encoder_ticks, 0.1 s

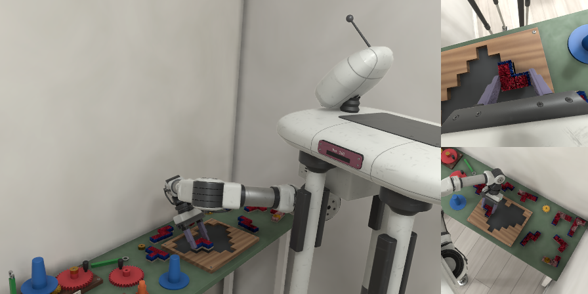R joints -81 98 108 98 63 100 144, 550 249 44, -53 -23 -82, -40 92 0, 60. Torso joints 617. Base. Camera -638 884 814, 83 -48 -29, -49 -87 6
1124,3167,3276,3159,2765,3184,3687,60,617,0,0,2048

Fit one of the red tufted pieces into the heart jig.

1120,3166,3274,3164,2770,3179,3693,56,617,0,0,2048
